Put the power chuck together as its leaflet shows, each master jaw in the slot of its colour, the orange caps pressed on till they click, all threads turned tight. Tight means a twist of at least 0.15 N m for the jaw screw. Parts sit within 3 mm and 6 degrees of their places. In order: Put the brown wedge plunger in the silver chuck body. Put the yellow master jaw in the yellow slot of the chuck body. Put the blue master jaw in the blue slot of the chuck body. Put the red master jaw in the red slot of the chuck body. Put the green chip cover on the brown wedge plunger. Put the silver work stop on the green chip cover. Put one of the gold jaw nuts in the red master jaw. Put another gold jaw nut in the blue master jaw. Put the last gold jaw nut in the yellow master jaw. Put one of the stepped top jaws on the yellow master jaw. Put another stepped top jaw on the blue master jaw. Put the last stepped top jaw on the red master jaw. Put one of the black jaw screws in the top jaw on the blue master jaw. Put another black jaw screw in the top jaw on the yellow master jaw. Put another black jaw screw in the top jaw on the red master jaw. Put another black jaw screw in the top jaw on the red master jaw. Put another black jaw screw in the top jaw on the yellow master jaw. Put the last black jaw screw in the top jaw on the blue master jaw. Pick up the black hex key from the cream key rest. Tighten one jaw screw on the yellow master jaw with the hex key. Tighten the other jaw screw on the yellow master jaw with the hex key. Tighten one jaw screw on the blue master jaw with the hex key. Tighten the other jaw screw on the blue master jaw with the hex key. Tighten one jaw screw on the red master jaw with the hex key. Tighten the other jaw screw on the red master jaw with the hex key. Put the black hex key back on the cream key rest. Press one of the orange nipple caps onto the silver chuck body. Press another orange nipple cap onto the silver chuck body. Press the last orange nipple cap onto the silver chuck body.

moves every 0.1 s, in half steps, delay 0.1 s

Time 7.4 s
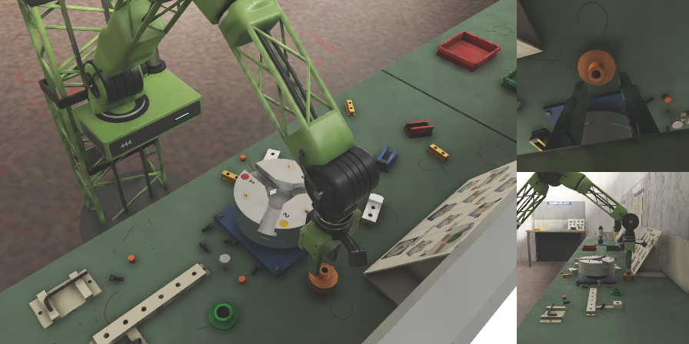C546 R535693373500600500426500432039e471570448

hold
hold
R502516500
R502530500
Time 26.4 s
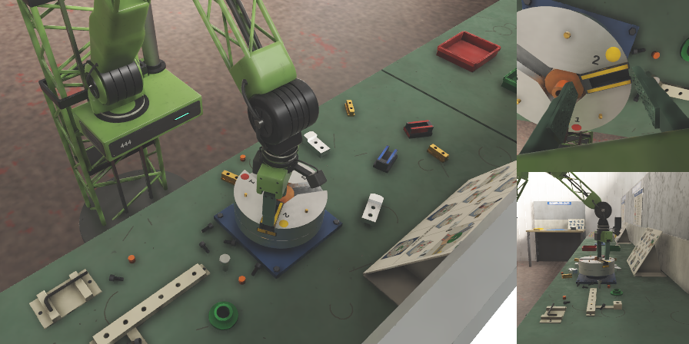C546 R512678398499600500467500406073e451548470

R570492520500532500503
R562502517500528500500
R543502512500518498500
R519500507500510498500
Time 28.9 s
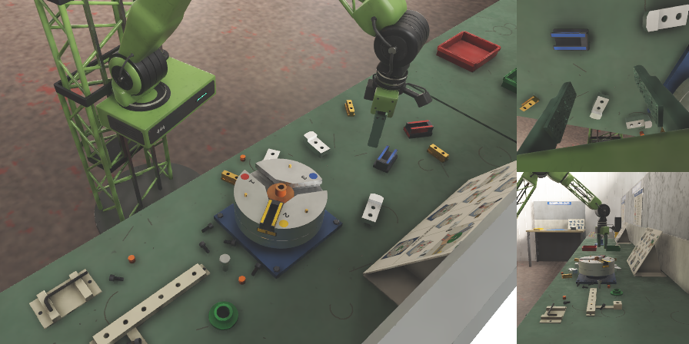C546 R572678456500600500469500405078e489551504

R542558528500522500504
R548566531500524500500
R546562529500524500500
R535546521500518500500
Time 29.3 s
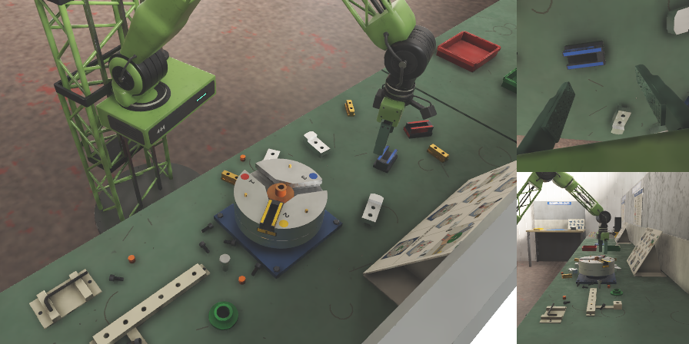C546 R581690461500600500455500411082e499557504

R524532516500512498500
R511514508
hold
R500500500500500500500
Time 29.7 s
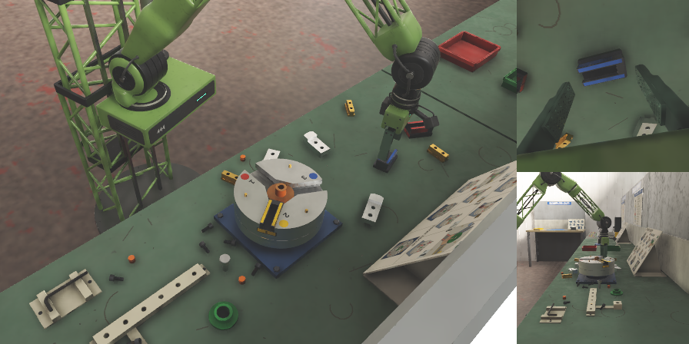C546 R586697465500600500446500416082e505561504

R500500500
R502502500
R500512500
R500526500
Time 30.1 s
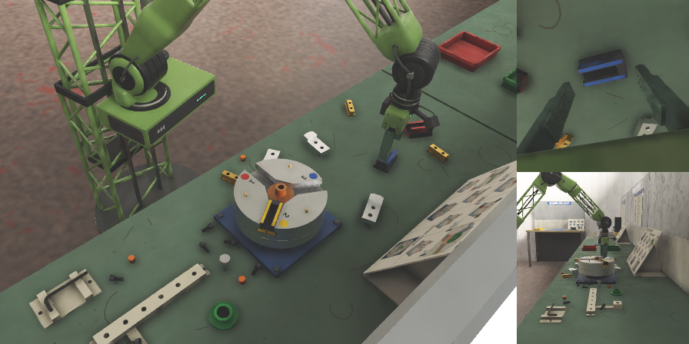C546 R587697465500600500446500416082e506561504

R500532500
R500530500
R500524500
R500520500
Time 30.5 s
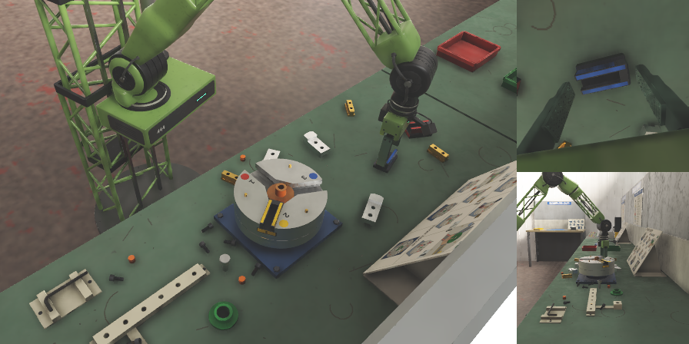C546 R587703465500600500446500416082e508564503

R500510500
hold
R500498500500502500460
R500500500500502500460
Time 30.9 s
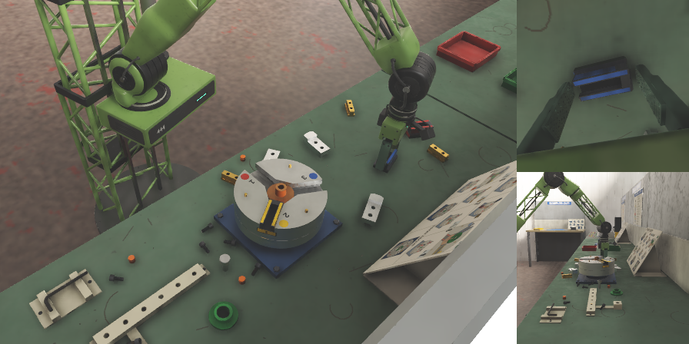C546 R587706465500600500446500416082e510565502

R500500500500500500460
R500500500
hold
hold
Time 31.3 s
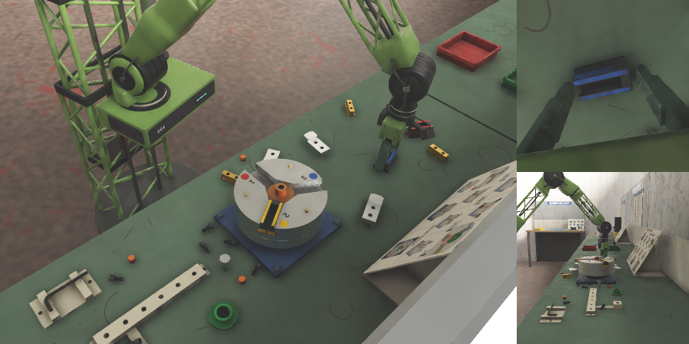C546 R587705465500600500446500416082e509565502

R500500500500500500460
R500500500500500500460
R500498500498500500490
R500484500498500500490
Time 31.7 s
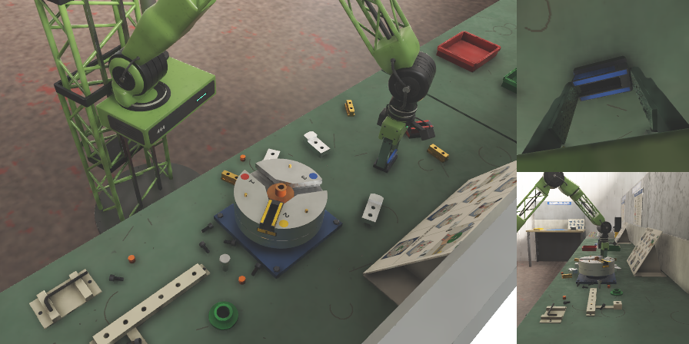C546 R587705465500600500446500416069e509565502

R500470500500500500490
R500462500
R500462500
R500476500
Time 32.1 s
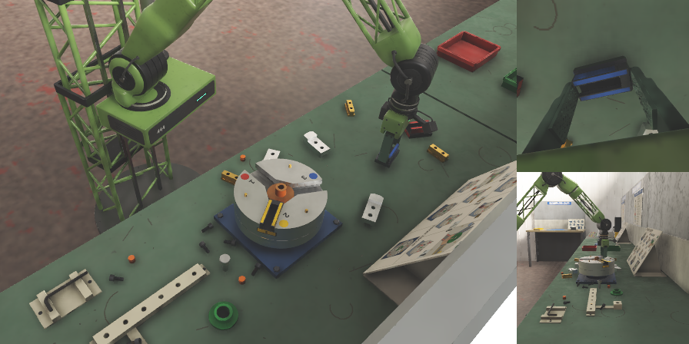C546 R587700465500600500446500416069e507563503

hold
hold
hold
R488492486500508500500
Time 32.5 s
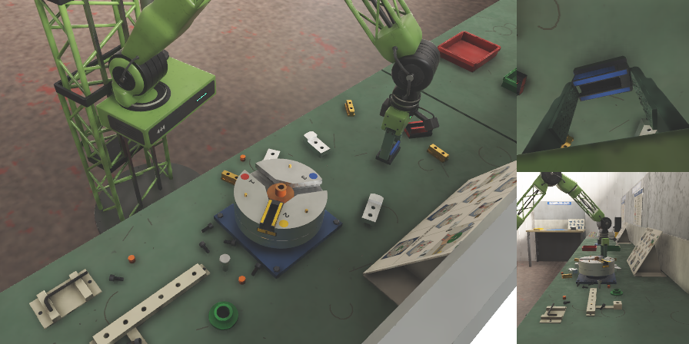C546 R587698465500600500446500416069e506562504

R474488468500516500500
R458478443500528500500
R446474428500538500500
R435472418500542500500
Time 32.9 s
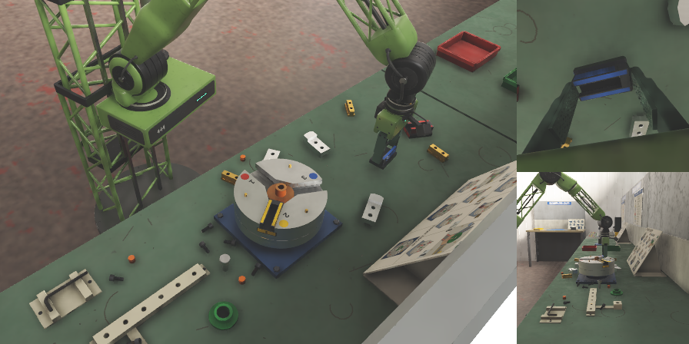C546 R580695456500600500434500425069e502560501

R432470413500544502500
R430470411500546502500
R430470411500546500500
R433470416500544500500
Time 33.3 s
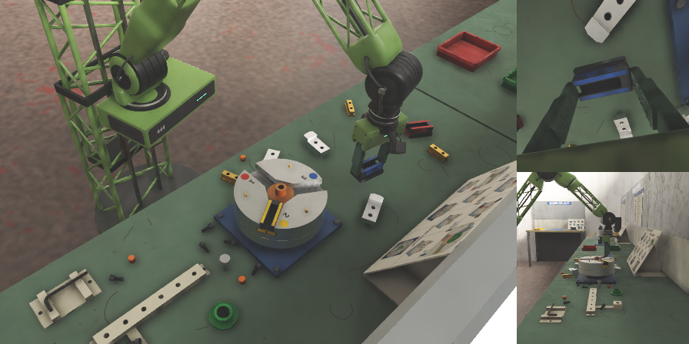C546 R566689437500600500413500451069e492557493

R440472423500540500500
R456480443500530502500
R473486464500518502500
R488492482498508500500
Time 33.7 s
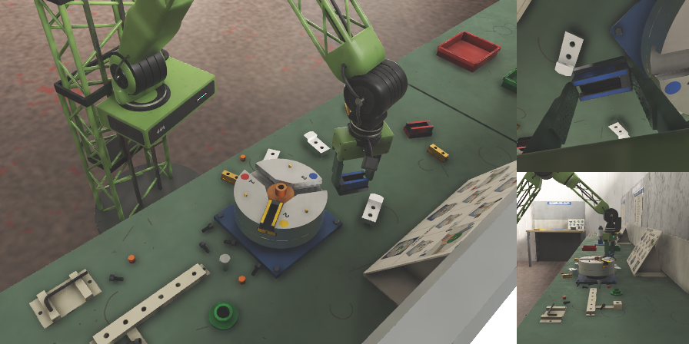C546 R554685423499600501403500476069e484555486

R495496493500504500500
R498496500500502500500
hold
hold
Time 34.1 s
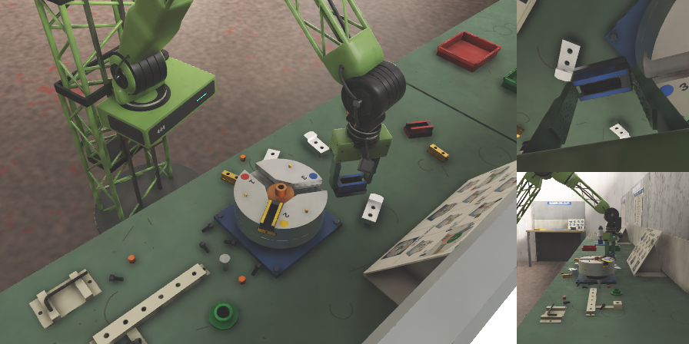C546 R553684421500600501402500478069e483555485

hold
R488498498
R479498495
R477498495
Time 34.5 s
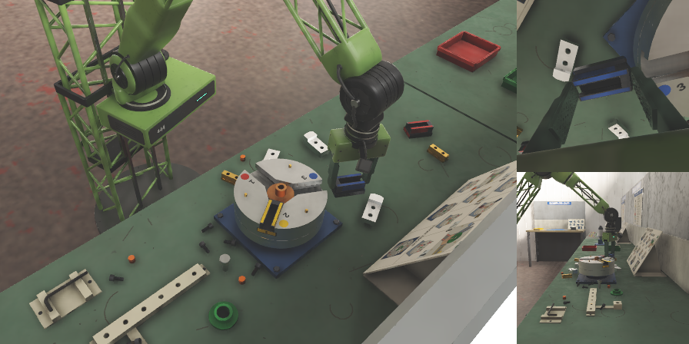C546 R552684421500600500402500478069e482555485

R480498495
R482496495
R484496496
R486498498
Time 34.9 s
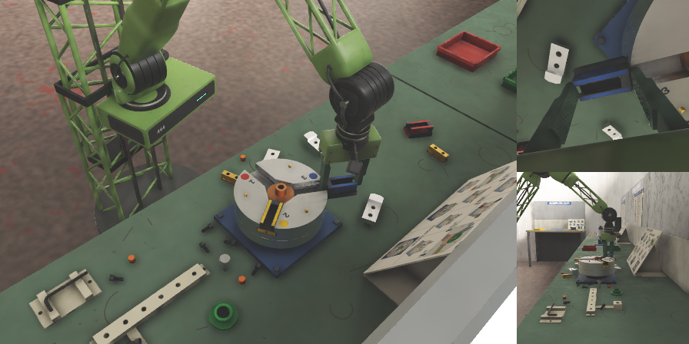C546 R547684420500600500402500478069e480554485

R484498498
R477498495
R469498491
R465496493
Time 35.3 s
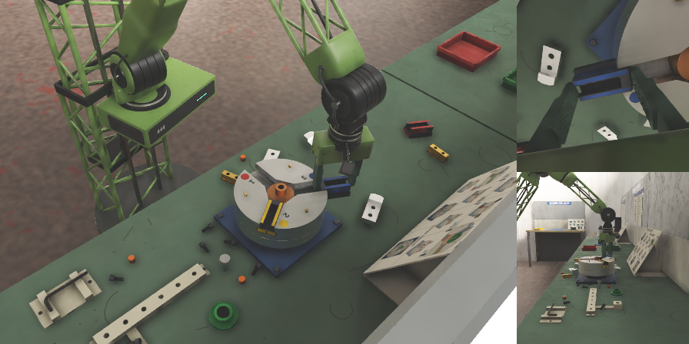C546 R543685419500600500402500478069e478553484

R465496493
R467496493
R467498491
R471498494
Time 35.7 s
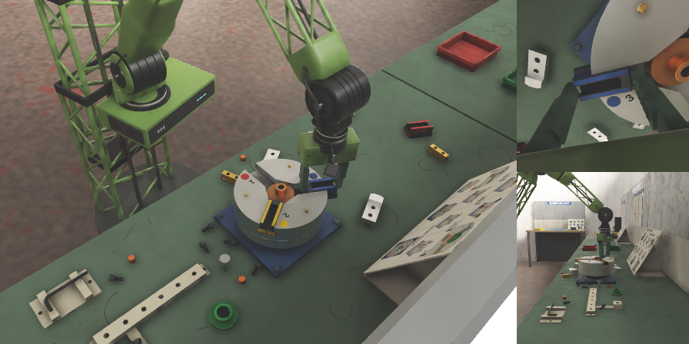C546 R536684417500600500402500478069e473551484

R476498497
R484498498
R488498496
R492498497
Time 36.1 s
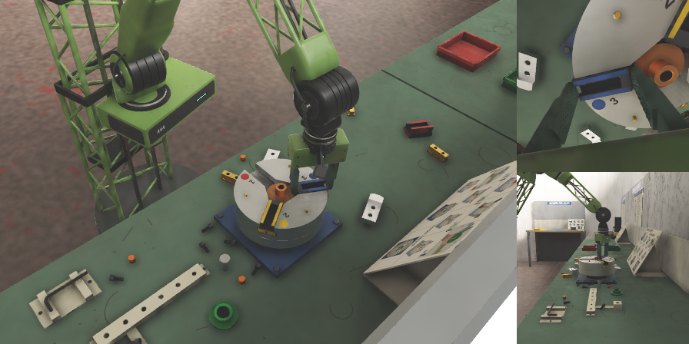C546 R531684416500600500402500478069e471550484

hold
hold
hold
R500500502500500500510
R500500502500500500504
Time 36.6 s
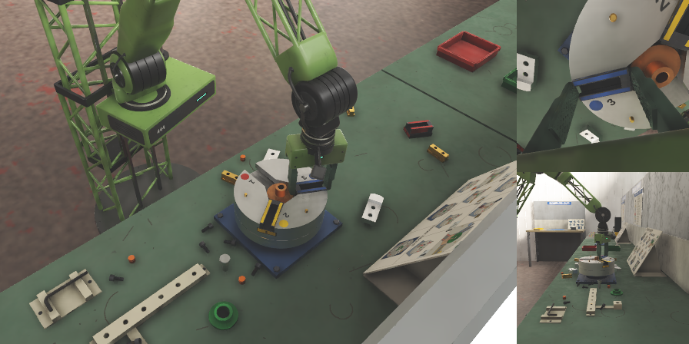C546 R531684416500600500402500478069e470550484

hold
hold
hold
hold
R500480498
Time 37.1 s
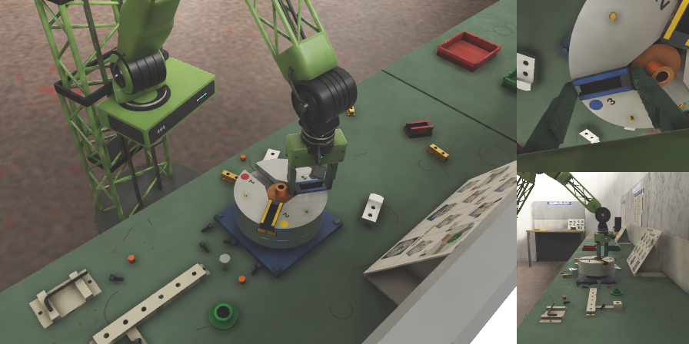C546 R531684416500600500402500478073e470550484

R504462503
R521464521
R546482543500500500503
R570500563
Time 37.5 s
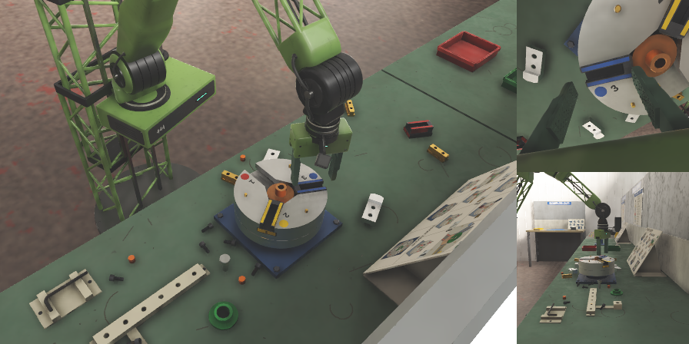C546 R534678419500600500402500478073e469548487

R582508576
R589512583
R591512586500502500503
R591512586
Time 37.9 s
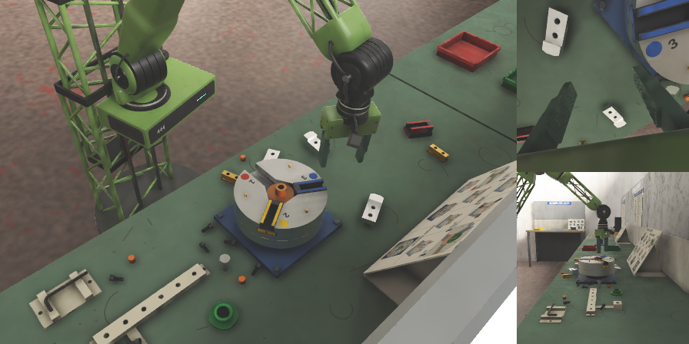C546 R551680436499600500402499479078e478549494

R591514584
R589514583
R589514585500500498503
R589514585
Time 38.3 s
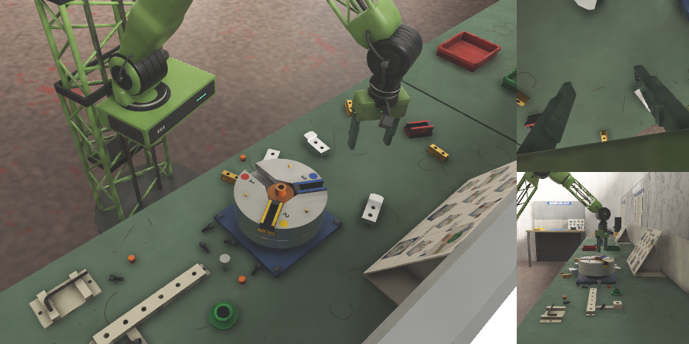C546 R571683454499600500402499479081e489552501

R589514583
R589520583
R589524583
R587530583
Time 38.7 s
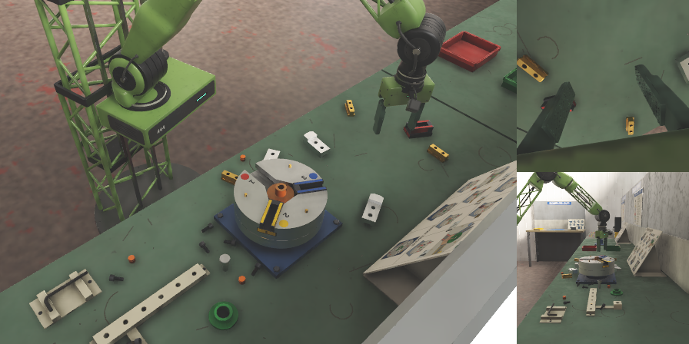C546 R590686472500600500402500479082e501557509

R587534581
R584534579
R577534572
R559526555500502500500
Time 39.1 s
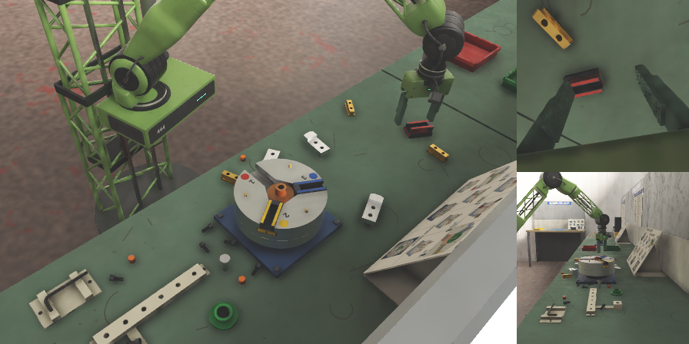C546 R608694489499600500402499479082e515564517

R539518536
R520508519
hold
R500500500
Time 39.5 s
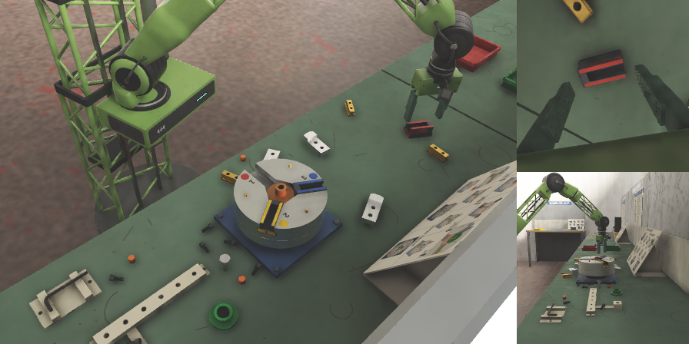C546 R615697496499600500402499480082e522570521

hold
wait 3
R498500498
hold
hold
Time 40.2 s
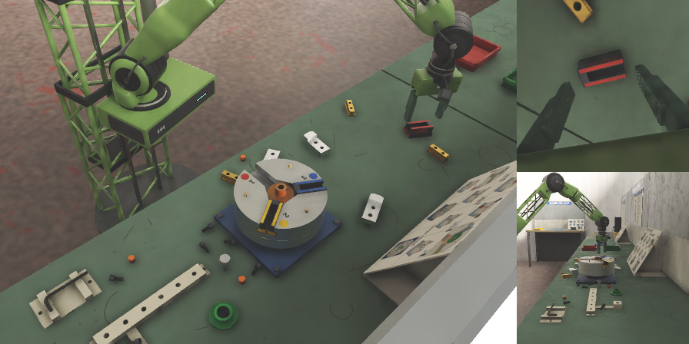C546 R615697496500600500402499480082e522570521

hold
R502514502
R504526503500498498500
R504532503
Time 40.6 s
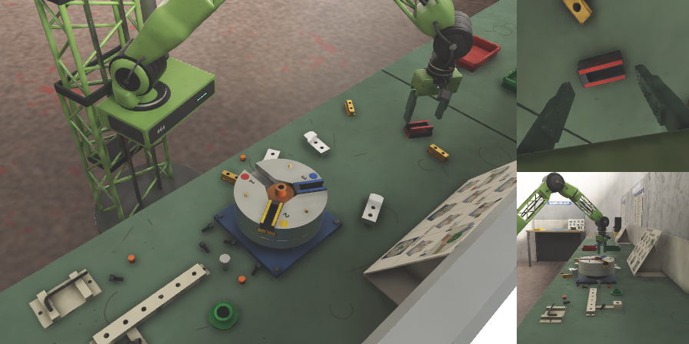C546 R615698496500600500402500480082e523570521

R500528500
R500524500
R500520500
hold
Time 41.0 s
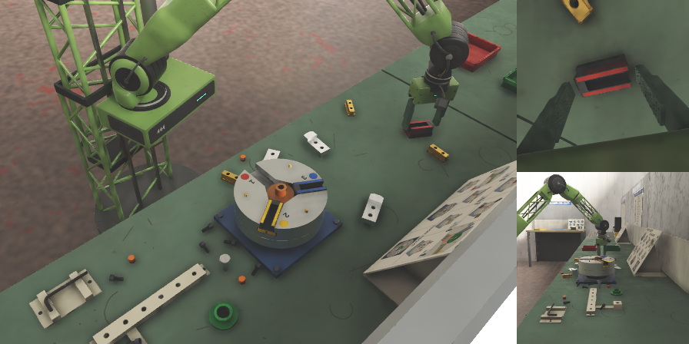C546 R615704496500600500402500479082e525572520

R500504500
R500500500500500500460
R500500500500500500460
R500500500500500500460
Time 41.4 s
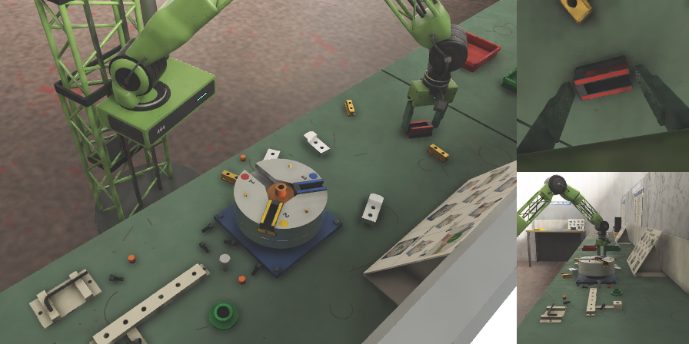C546 R615705496500600500402500479082e526573520

R500500500500500500460
R500500500500500500490
R500500500500500500490
R500498500500500500490
R500484500
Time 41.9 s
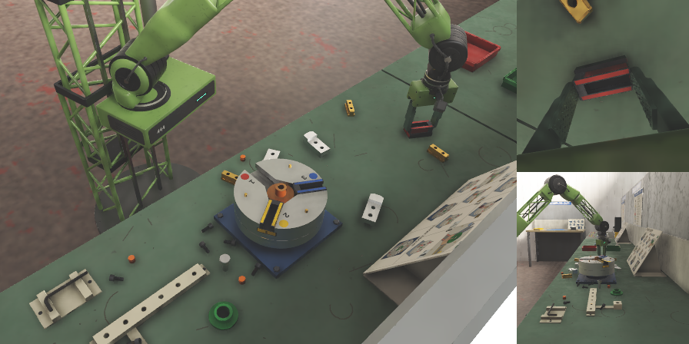C546 R615705496501600500402500480069e526573520

R500470500
R500460500
R500462500
R500476500
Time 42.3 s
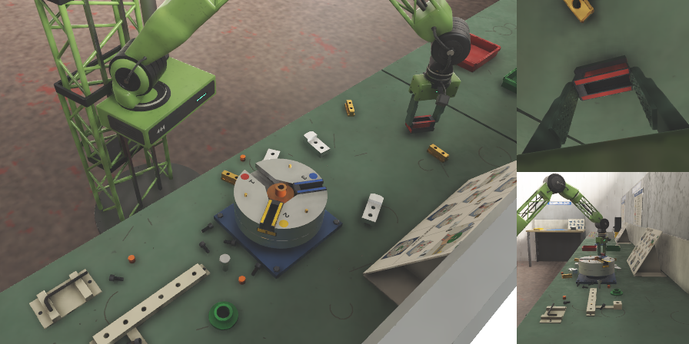C546 R615700496500600500402500479069e524571521

R500490500
hold
hold
R486488498500504500500
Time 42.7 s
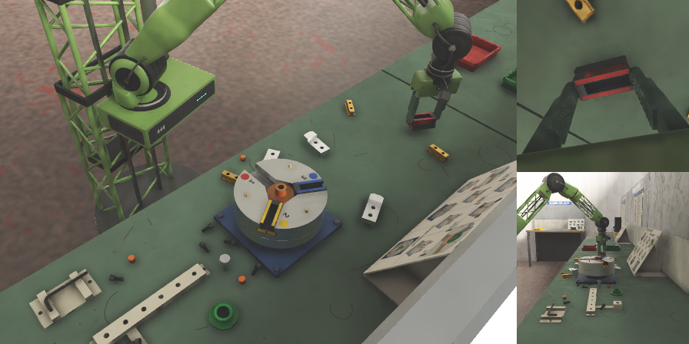C546 R615698496500600500402500480069e523570521

R470480496500508500500
R447464490500512500500
R431456488500516500500
R423450485500518500500
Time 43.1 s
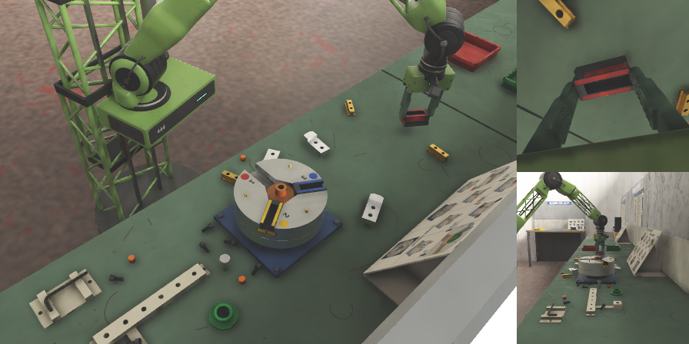C546 R607693495500600500401500486069e517565521

R427454488502516500500
R443466490502514500500
R463476493500510500500
R482486497
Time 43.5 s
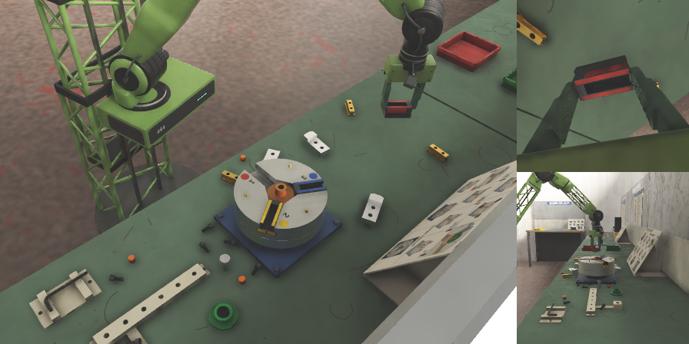C546 R594685492501600501400501498069e504556521

hold
hold
hold
R500498500
B500499499
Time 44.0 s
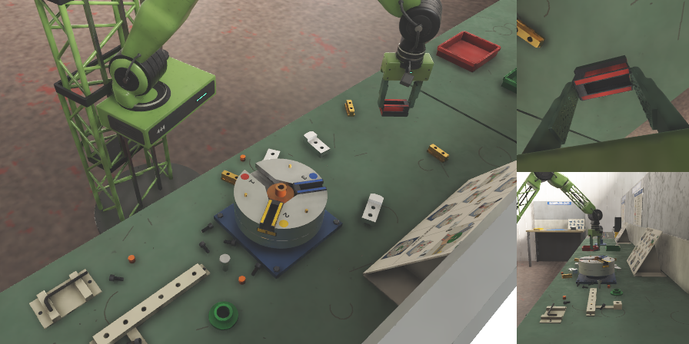C546 R592684492501600500400501499069e502554521

B499496489
B497491472
B496486455
B496482443
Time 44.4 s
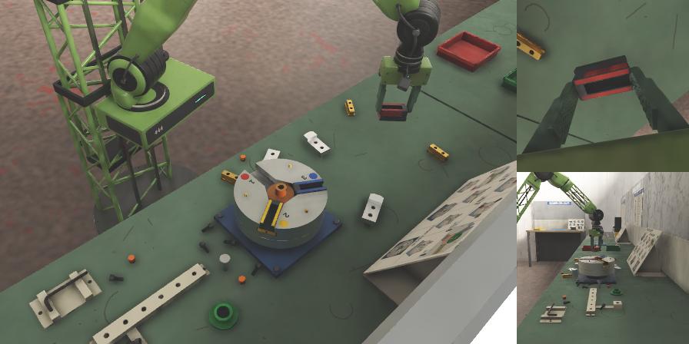C546 R589684484501600500400501502069e499554516

B496480439
B497481442
B499485453
B500491470
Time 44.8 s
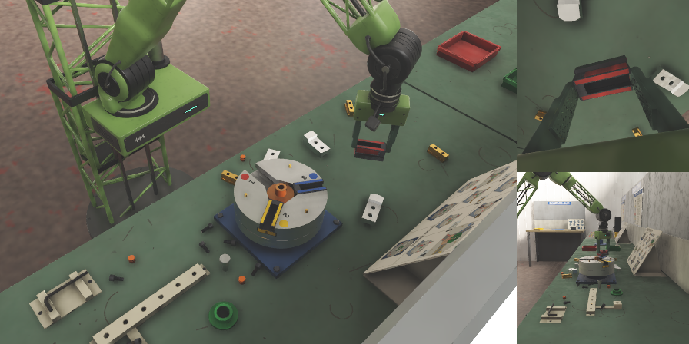C546 R567684446501600500402501519069e484554493

hold
hold
hold
hold
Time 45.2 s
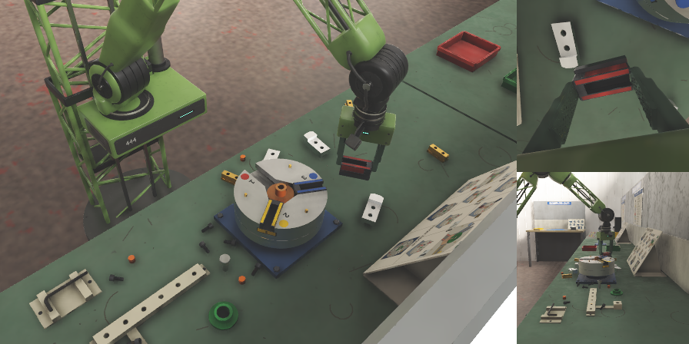C546 R559684435501600500403501524069e479554487

hold
R484486502500504500500
R463472503500508500500
R437454505500514500500
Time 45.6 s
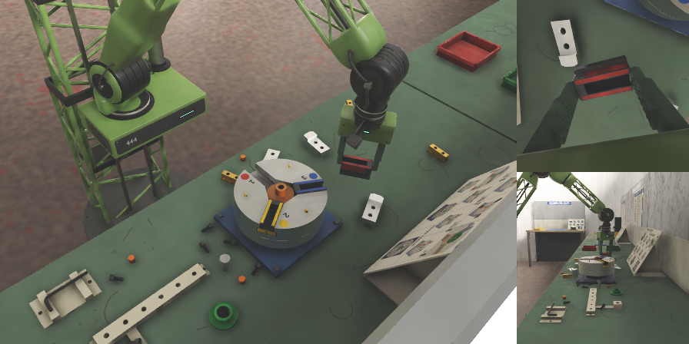C546 R558684436501600500403501525069e479553487

R418444506500520500500
R400444508500524500500
R392452509500526500500
R387470510502526502500
